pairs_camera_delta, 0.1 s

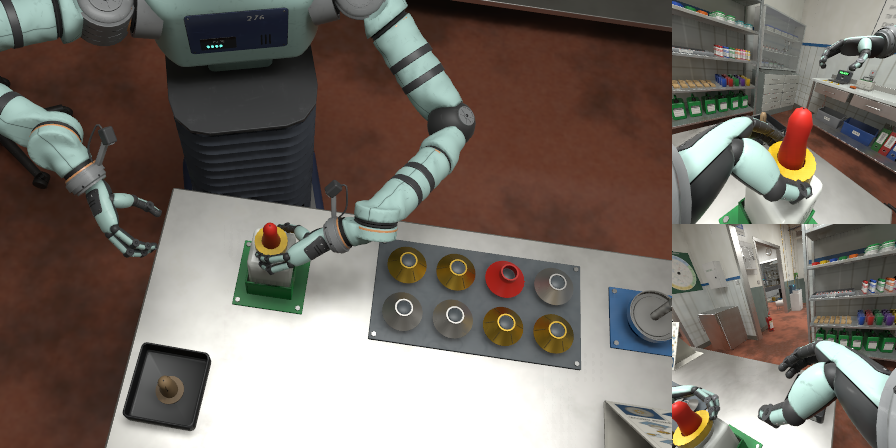R -299 9 1188, 77 31 56, -5 90 -43, 48, tips 12 9 104, 18 69 105, 3 70 105. L -116 34 1319, -73 -15 67, 51 -77 38, 53, tips 14 -7 105, 18 -72 105, 4 -73 105. Camera 2186, 5 -43 -90

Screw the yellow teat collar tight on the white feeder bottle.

R: position x=+0 y=+1 z=+0 rotation rx=+0.0 ry=+0.0 rz=-0.1 grip=+1 thumb thumb_x=+0 thumb_y=+0 thumb_z=+0 index index_x=+0 index_y=+0 index_z=+0 middle middle_x=+0 middle_y=+0 middle_z=+0 | L: position x=-1 y=+0 z=+0 rotation rx=-0.9 ry=+7.1 rz=+15.8 grip=-15 thumb thumb_x=+0 thumb_y=-25 thumb_z=-4 index index_x=-1 index_y=+17 index_z=-2 middle middle_x=+0 middle_y=+11 middle_z=-2
